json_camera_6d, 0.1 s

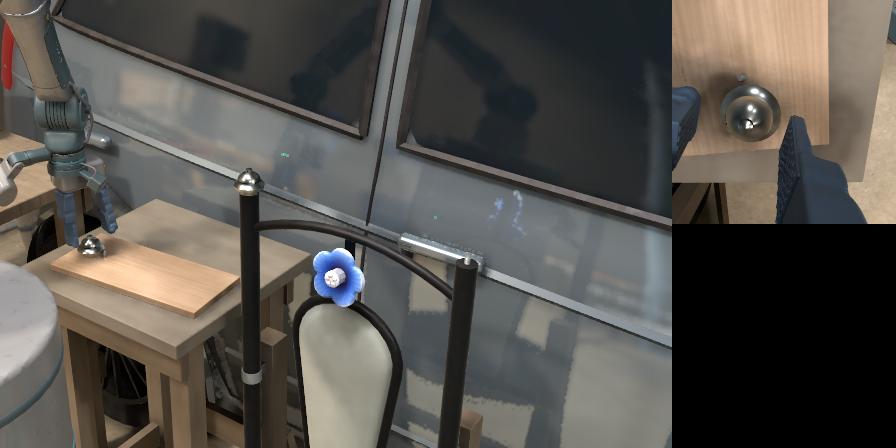R -472 26 1719, -3 90 44, -76 27 -59, 59. Base. Camera 1623, 3 -89 -46
{"arm": {"position": [-0.472, 0.026, 1.719], "rotation": [0.644, 0.357, -0.676, -0.764, 0.266, -0.588], "gripper": 0.059}, "base": [0.000, 0.000, 0.000]}

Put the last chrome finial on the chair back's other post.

{"arm": {"position": [-0.472, 0.042, 1.728], "rotation": [0.644, 0.358, -0.675, -0.764, 0.267, -0.587], "gripper": 0.059}, "base": [0.000, 0.000, 0.000]}
